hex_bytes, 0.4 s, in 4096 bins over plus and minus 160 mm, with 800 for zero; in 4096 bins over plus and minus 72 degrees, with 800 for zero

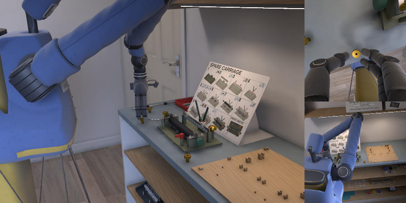R -75 544 1544, 0 100 1, -3 1 -100, 28, tips 0 -26 177, 15 24 178, -15 25 178. Base. Camera 597, -1 30 95, 100 5 0

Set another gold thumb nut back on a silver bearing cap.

80A8088B9800800800D11800800800800800800800800800800800800
